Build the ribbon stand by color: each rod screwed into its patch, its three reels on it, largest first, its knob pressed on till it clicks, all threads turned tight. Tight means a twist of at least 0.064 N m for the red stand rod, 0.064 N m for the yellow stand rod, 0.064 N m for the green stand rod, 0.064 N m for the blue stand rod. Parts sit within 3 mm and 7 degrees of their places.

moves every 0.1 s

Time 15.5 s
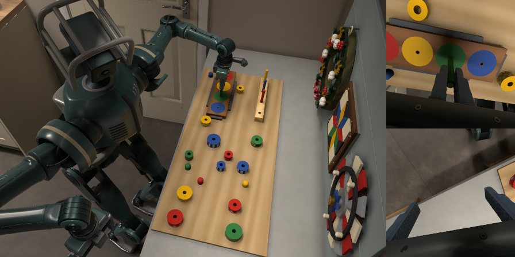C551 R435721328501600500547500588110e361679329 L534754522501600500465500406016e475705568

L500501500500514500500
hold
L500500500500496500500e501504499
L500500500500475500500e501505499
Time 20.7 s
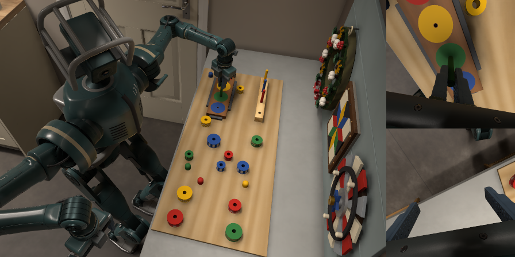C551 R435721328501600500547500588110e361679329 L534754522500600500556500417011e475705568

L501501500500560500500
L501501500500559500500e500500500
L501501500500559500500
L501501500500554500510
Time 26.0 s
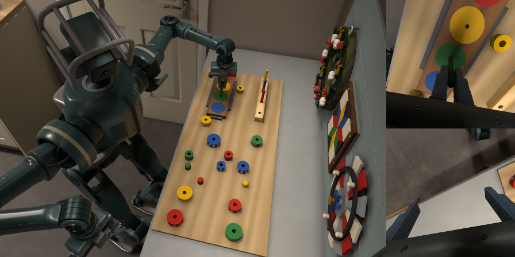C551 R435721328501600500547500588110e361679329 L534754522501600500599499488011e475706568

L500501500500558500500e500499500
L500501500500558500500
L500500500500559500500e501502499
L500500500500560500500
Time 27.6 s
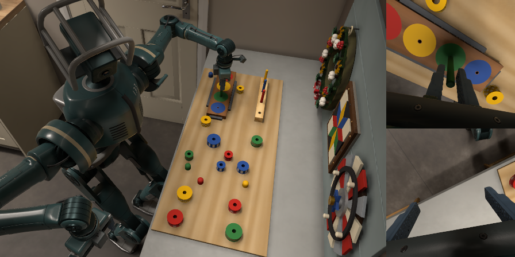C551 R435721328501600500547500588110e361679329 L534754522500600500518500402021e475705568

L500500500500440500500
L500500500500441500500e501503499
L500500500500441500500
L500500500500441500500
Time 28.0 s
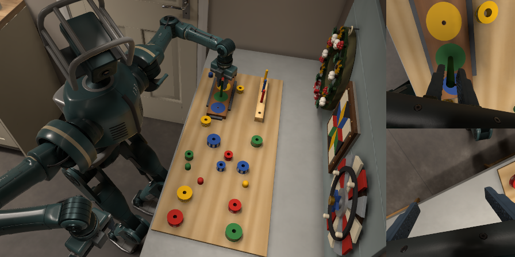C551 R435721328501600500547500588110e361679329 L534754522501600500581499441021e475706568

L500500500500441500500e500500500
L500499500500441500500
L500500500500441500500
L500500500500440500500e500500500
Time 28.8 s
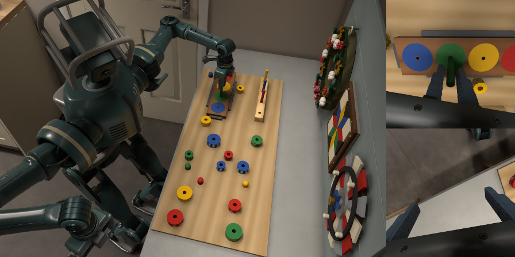C551 R435721328501600500547500588110e361679329 L534754522500600500534500594021e475706568

L500500500500442500500e500501500
L500500500500441500500
L500500500500441500500e501503499
L500500500500440500500
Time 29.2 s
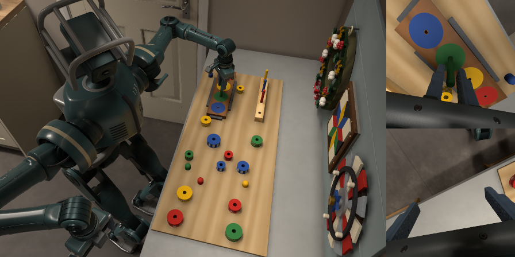C551 R435721328501600500547500588110e361679329 L534754522500600500451500587021e475706568

L500500500500441500500
L500500500500441500500e500500500
L500500500500441500500
L500500500500445500479e499504500
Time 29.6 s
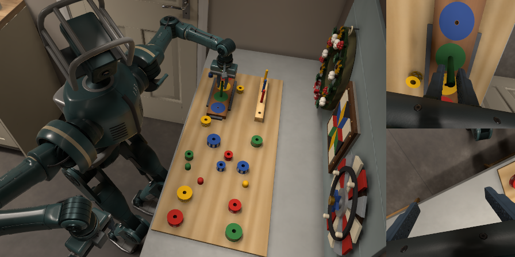C551 R435721328501600500547500588110e361680329 L534754522500600500402500519021e475706568

L500500500500465500500
hold
L500500500501498500500
hold
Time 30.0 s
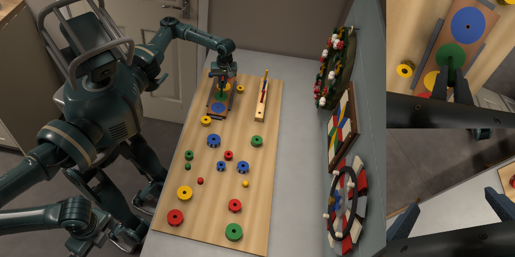C551 R435721328501600500547500588110e361679329 L534754522500600500400500498011e475707567

hold
L500501500500524500500
L500501500500548500500
L500502500500559500500e500500500
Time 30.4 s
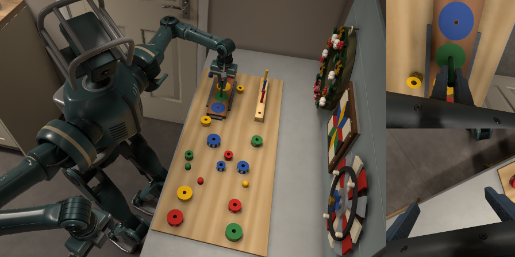C551 R435721328501600500547500588110e361679329 L534754522500600500409500542011e475706568

L500503500500560500500
L500503500500559500500
L500504500500559500500e501500499
L500504500500560500500e499503500
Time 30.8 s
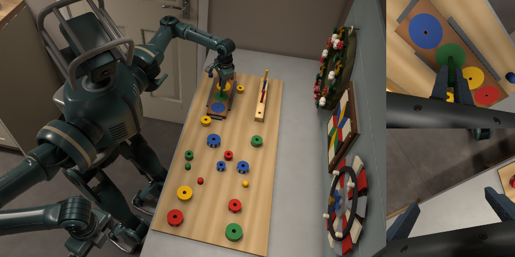C551 R435721328501600500547500588110e361680329 L534754522501600500463500593011e475706568

L500504500500559500500e499501500
L500504500500559500500e500498500
L500504500500559500500e500499500
Re500497501 L500504500500559500500
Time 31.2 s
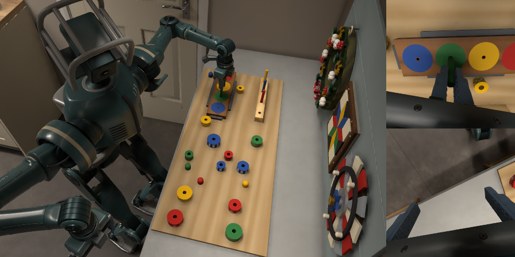C551 R435722328501600500547500588110e361680329 L534754522501600500547500588011e475706568

L500504500500559500500
L500504500500559500500e501500499
L500504500500559500500e501502499
L500504500500560500500e501501499
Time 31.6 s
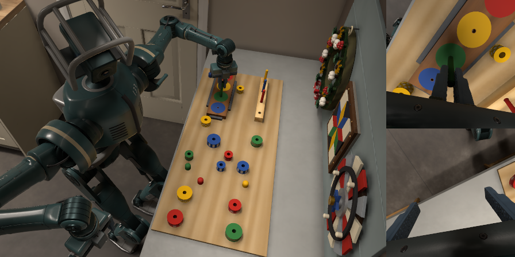C551 R435721328501600500547500588110e361679329 L534754522500600500598500521011e475706568

L500504500500559500500
L500504500500559500500
L500504500500559500500e501500499
L500503500500560500500e501502499
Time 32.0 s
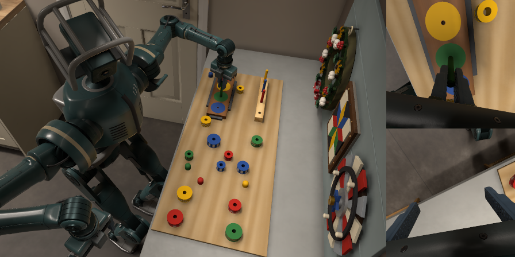C551 R435721328501600500547500588110e361679329 L534754522500600500573500431012e475705568

L500503501500559500500
L501503501500559500500
L500502500500559501500e502500499
L500502500500559501500
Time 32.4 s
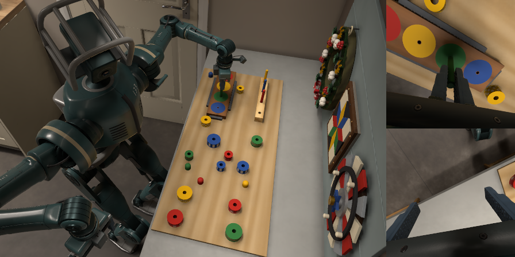C551 R435721328501600500547500588110e361679329 L534755522500600500495500400011e475705568

L500502500500555500500
L500502500500536500500
L500502500500515500500
hold
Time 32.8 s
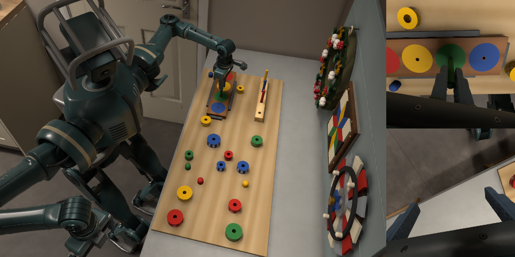C551 R435721328501600500547500588110e361679329 L534755522500600500453500412011e475704568

hold
L500502500500500500515
hold
hold
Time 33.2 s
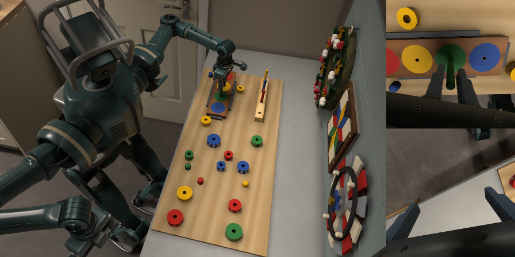C551 R435721328501600500547500588110e361679329 L534755522500600500453500412025e475704568

hold
L500498500
L500493500e500503500
L500486500e502503499
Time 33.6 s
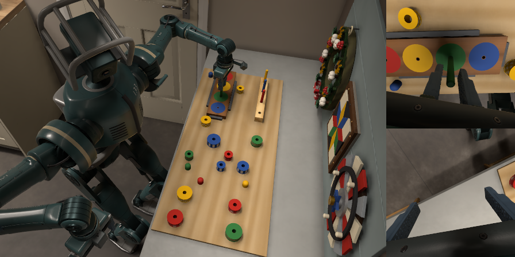C551 R435721328501600500547500588110e361679329 L534753522500600500453500412026e475705568

L500477500e503502499
L503471500500498500504e507500498
L511474497500488500500
L519482495500475500500
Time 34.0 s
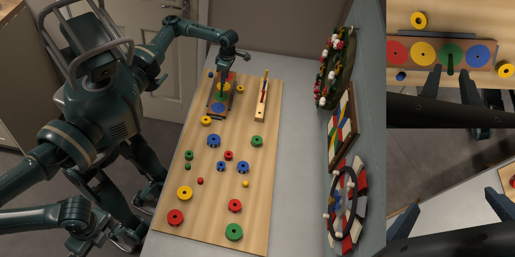C551 R435721328501600500547500588110e361679329 L537742521501600500464500407030e478705567

L524489495500462500500
L525494495500454500500
L525497494500450500500
L525498494501449500500
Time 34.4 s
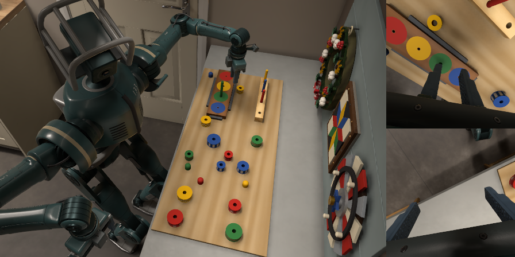C551 R435721328501600500547500588110e361679329 L548740519500600500530500405030e488701564

L525499494501448500500
L525500494500448500500
L525501494500448499500
L526501494500449499500
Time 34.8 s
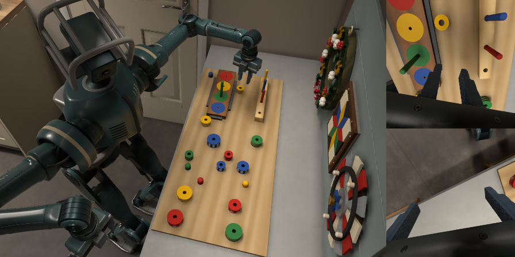C551 R435721328501600500547500588110e361679329 L559740516500600500588500452030e497698559

L525501494500449499500
L525501494501449500500
Re500500500 L525502495501449500500e518492486
L525502495500449499500
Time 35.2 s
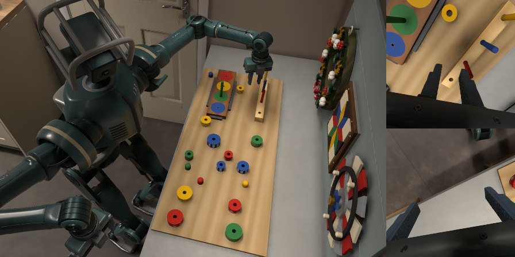C551 R435721328501600500547500588110e361679329 L570741514500600500597500525030e505696553

L525502495500451499500
L524504494500456500500
L522503494500469499500
L516502496500484499500
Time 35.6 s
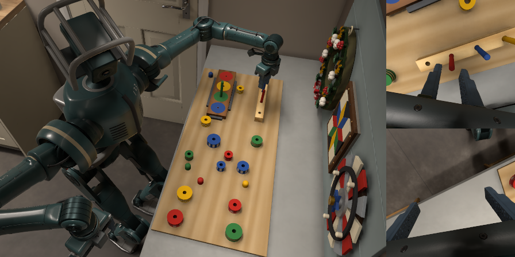C551 R435721328501600500547500588110e361679329 L579742512500600500570500572030e512694546

L508501498
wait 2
L500500500
L500501500
L500507500
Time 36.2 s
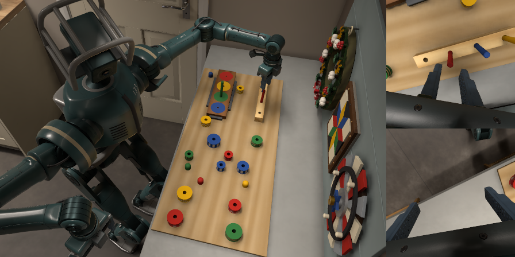C551 R435721328501600500547500588110e361679329 L580742511500600499568500573030e514694545

L500515499
L500525499
L500530500
L500527500
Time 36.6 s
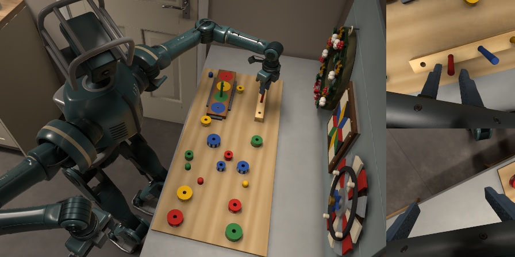C551 R435721328501600500547500588110e361679329 L581750511500600500568500573030e514696545

L499520500
L499511500
hold
hold
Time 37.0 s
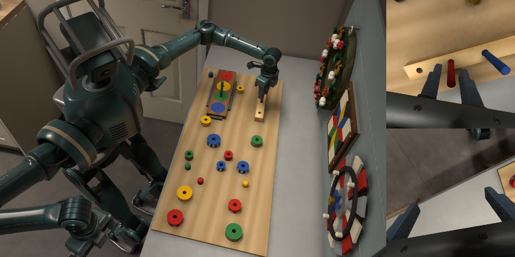C551 R435721328501600500547500588110e361679329 L580757511500600500568500573030e514697545

L500500500500500500470
hold
hold
hold
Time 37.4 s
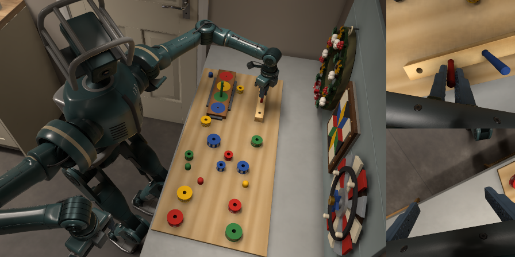C551 R435721328501600500547500588110e361679329 L580757511500600500568500573011e514697545

hold
hold
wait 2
L500492500e500495499
L501484500
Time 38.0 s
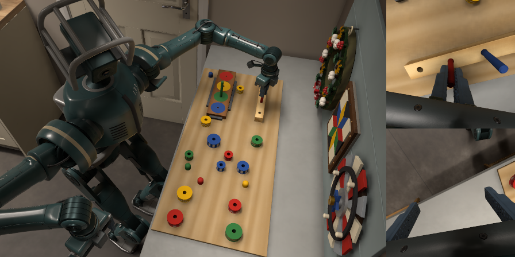C551 R435721328501600500547500588110e361679329 L580755511500600499568500573011e514696545

L501475500
L499471501501498500500
L493473509501492500500
L486480517500483500500
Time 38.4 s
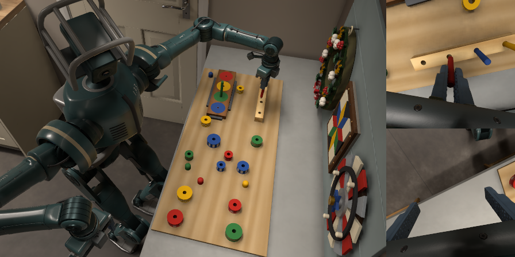C551 R435721328501600500547500588110e361679329 L579745512500600500564499577011e513694546

L483489522499468500500
L482495523500456500500
L481498523500450500500
L481500524500447500500
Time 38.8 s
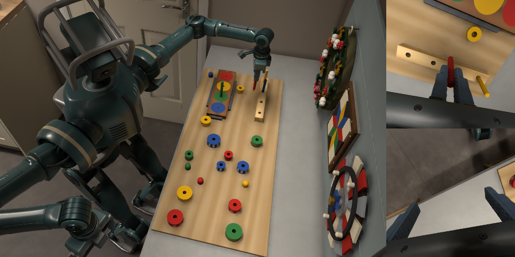C551 R435721328501600500547500588110e361679329 L570741523501600500501500600011e504696554

L482501524500448500500
L482502523500448500500
L481503523500447500500
L481504523500447500500
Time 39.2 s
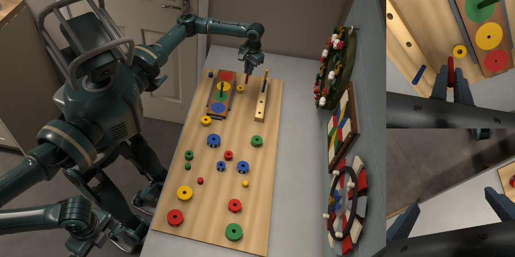C551 R435721328501600500547500588110e361679329 L563742533500600500431500572011e495699560

Re500500500 L482505523500448500500e478509511
L482505523500448500500
L482505522500448500500
L482506523500448500500
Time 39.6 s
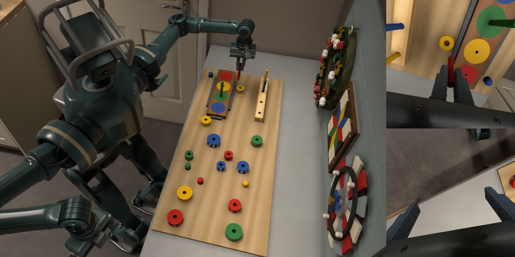C551 R435721328501600500547500588110e361679329 L556744542500600500401500513011e485702565

L482506523500448500500e477507508
L482506523500448500500e477508507
L482507523500450500500e477509506
L482508523501455500500e478508505
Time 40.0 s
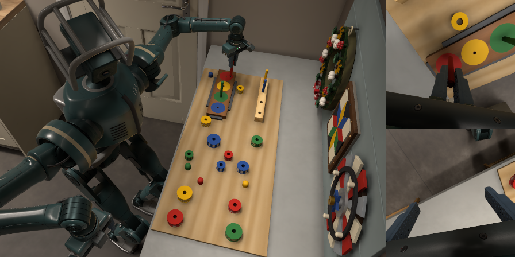C551 R435721328501600500547500588110e361679329 L547748553500600500424500435011e476705568

L485507519501471500500
L489506513500486500500
L494503507500495500500
L498501503
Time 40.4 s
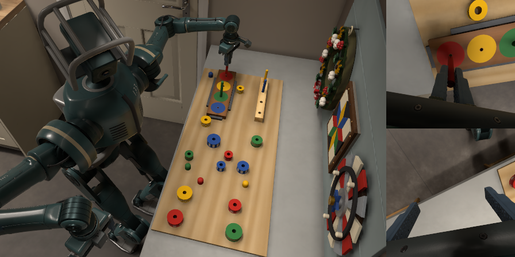C551 R435721328501600500547500588110e361679329 L543750558500600500439500421011e470707569

hold
hold
L501501499
L502503498
L501504499
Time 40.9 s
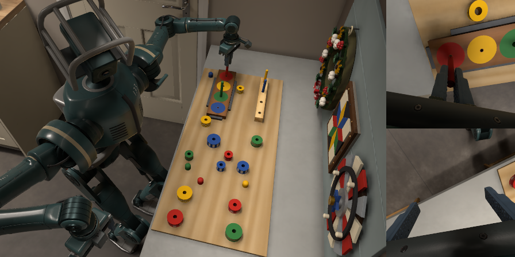C551 R435721328501600500547500588110e361679329 L543750558500600500439500421011e470707569

L501504500
L500503500
L500503500
L500503500
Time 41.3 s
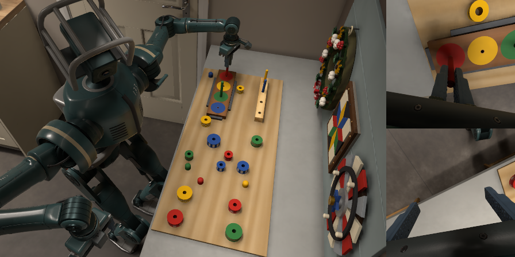C551 R435721328501600500547500588110e361679329 L543752558500600500439500421011e470707569

L500503500
L500505500
L500506500
hold
hold
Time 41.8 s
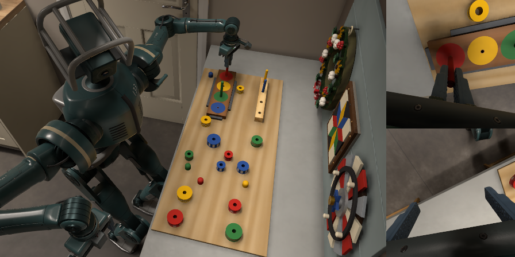C551 R435722328501600500547500588110e361679329 L543752557500600501439501421011e470707569

L500502501
L500496501
hold
hold
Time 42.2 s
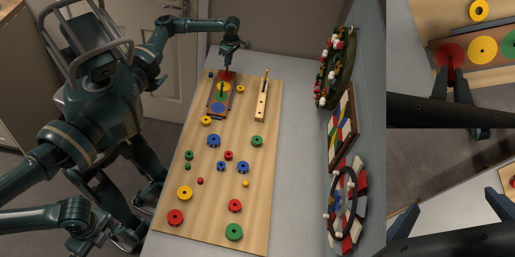C551 R435721328501600500547500588110e361679329 L543751558500600500439500421011e470707569

L500501500
L500502500
L500503500
L500503500
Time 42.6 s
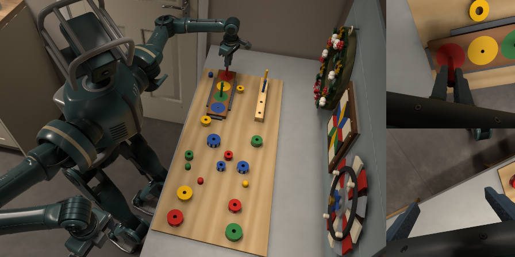C551 R435721328501600500547500588110e361679329 L543752558500600500439500421011e470707569

L500503500
L500503500
hold
L500501500
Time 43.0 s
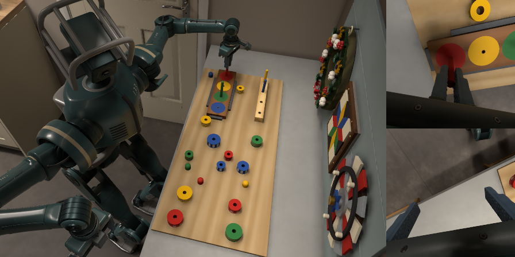C551 R435721328501600500547500588110e361679329 L543753558500600500439500421011e470707569

hold
hold
L500501500500523501500e500501500
L500502500500547501500
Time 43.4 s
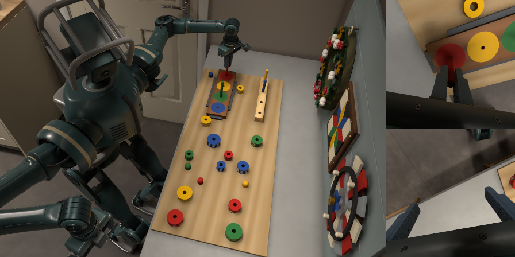C551 R435721328501600500547500588110e361679329 L543753558500600500429500429011e470707569

L500502500500558501500e500499500
L500502500500558501500
L500502500500559501500e500499500
L500502500500559501500
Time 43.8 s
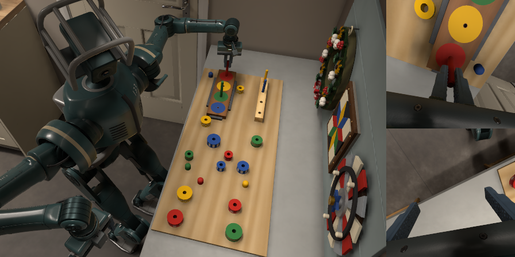C551 R435721328501600500547500588110e361679329 L543753558500600500401500516011e470706569

L500502500500560501500e500500500
L500502500500560501500
L500502500500559501500
L500502500500558501500e500499500
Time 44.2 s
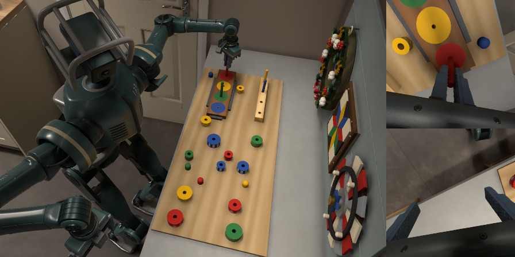C551 R435721328501600500547500588110e361679329 L543753558500600500448500585011e469705569

L500502500500559501500
L500502500500560501500
L500502500500559501500e500500500
L500502500500559501500
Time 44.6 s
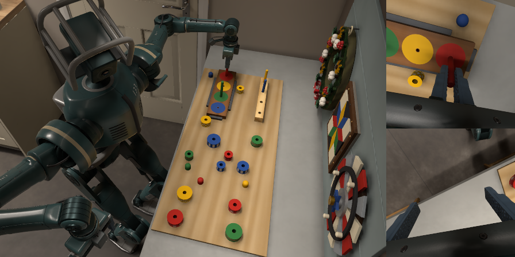C551 R435721328501600500547500588110e361679329 L543753558501600500531500595011e469705569

L500502500500559501500
L500502500500559501500e500500500
L500502500500559501500
L501502500500559501500
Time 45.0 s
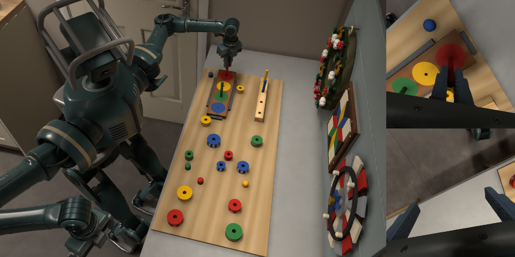C551 R435721328501600500547500588110e361679329 L543753558500600500588500547011e469705569

L501502500500558501500e500499500
L501502500500559500500
L500502500500559500500
L501502500500559500500e500499500
